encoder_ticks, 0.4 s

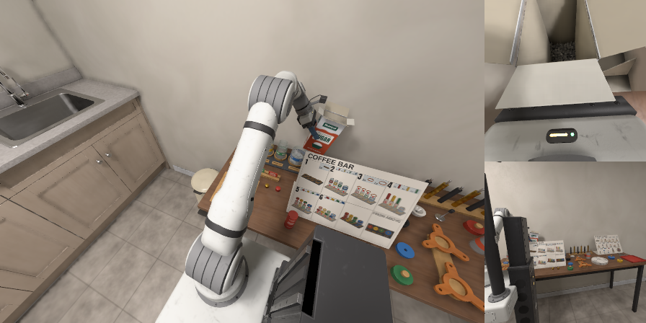R joints 91 44 71 -43 69 105, -98 -660 256, -64 -1 -77, -3 100 1, 51. Torso joints 476. Base. Head -66 47. Camera -44 76 757, 28 -62 -73, -91 -41 0
3088,2553,2860,1559,2832,3241,51,476,0,0,2048,1299,2582

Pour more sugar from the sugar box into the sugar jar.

3022,2539,2814,1731,2872,3185,46,476,0,0,2048,1300,2582
